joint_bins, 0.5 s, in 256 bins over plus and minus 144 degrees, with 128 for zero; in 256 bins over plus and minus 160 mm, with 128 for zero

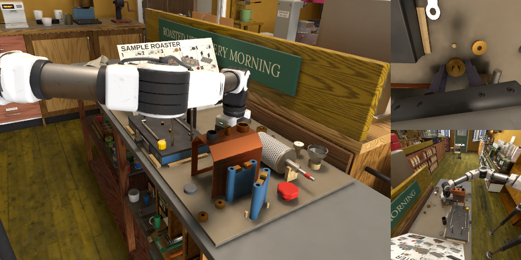R joints 23 88 -102 76 -89 78 -68, 828 150 27, 0 0 -100, 86 51 1, 37. Torso joints 662. Base. Camera 523 -588 494, 22 86 -46, 97 -24 2

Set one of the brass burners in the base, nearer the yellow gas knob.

128 131 130 129 130 131 128 61 128 128 128 128
